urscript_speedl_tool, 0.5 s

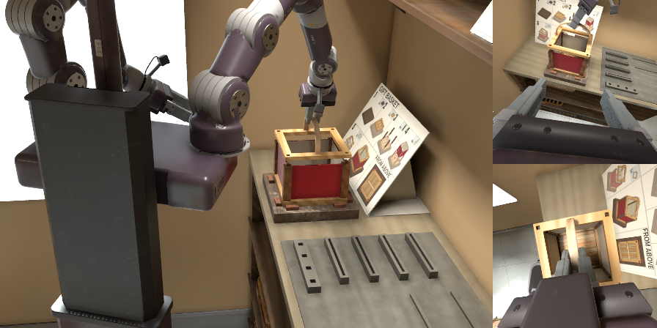R 194 652 1577, -5 90 43, 99 0 11, 16. L -146 592 1473, 82 54 18, 21 1 -98, 94. Base. Camera 1762, 0 45 89, 100 0 0

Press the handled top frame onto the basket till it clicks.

speedl(in_tool([-0.010, 0.000, 0.023, -0.02, -0.01, 0.01]), a=5) # right
rq_move(255) # right
speedl(in_tool([0.000, 0.000, 0.000, 0.00, 0.00, 0.00]), a=5) # left
rq_move(0) # left
set_base([0.000, 0.000, 0.000])
